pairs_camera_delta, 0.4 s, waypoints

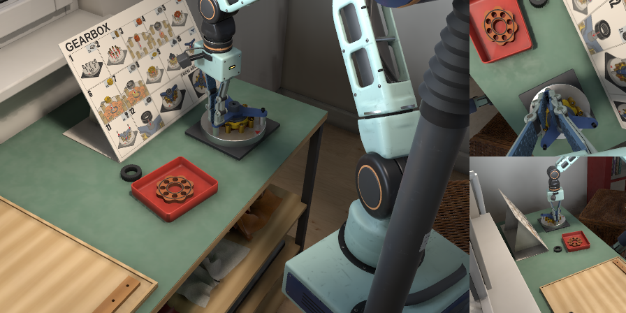R -44 -98 1403, -4 78 63, -67 -49 56, 8. Base. Camera 903, 4 -77 -63

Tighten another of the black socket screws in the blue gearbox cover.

position x=-1 y=+0 z=+0 rotation rx=-2.0 ry=+41.4 rz=+33.9 grip=-8 | base forward=+0 left=+0 turn_left=+0.0
